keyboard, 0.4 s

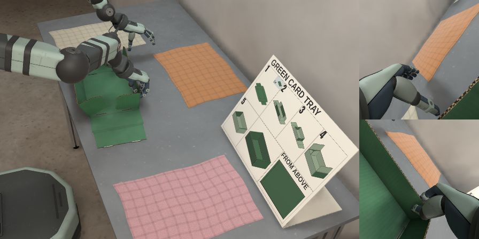R -126 933 1144, -5 100 -3, 92 6 39, 0, tips 13 33 103, 17 42 105, 4 42 105, -10 40 101. L -135 923 1429, 16 99 4, -95 17 -26, 81, tips 13 10 103, 18 -89 104, 3 -89 105, -11 -90 102. Base. Camera 982, 1 68 73, 100 -2 0

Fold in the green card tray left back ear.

R> thumb 1 0 0 L> d1 f10 s2
